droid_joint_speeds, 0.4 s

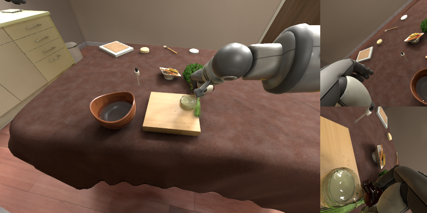R joints 128 45 -104 123 -127 69 -129, 642 -112 90, 16 -27 -95, 87 50 1, 15, tips 13 20 105, 18 47 105, 3 47 106, -11 53 102, -25 51 92. L joints 151 73 -71 122 98 -104 50, 504 284 359, 0 0 -100, -100 0 0, 81, tips 13 10 103, 18 -89 104, 3 -90 105, -11 -90 102, -24 -88 86. Torso joints 154. Camera 286 6 384, 67 5 -74, 8 -100 0

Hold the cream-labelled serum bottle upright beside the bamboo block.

[0.00, 0.00, 0.00, 0.00, 0.00, 0.00, 0.00, 1.00, 0.000, 0.000, 0.000, 0.000, 0.000, 0.000, 0.000, 0.000, 0.000, 0.000, 0.000, 0.000, 0.000, 0.000, 0.000, 0.00, 0.00, 0.00, 0.00, 0.00, 0.00, 0.00, 0.00, 0.000, 0.000, 0.000, 0.000, 0.000, 0.000, 0.000, 0.000, 0.000, 0.000, 0.000, 0.000, 0.000, 0.000, 0.000, 0.000]
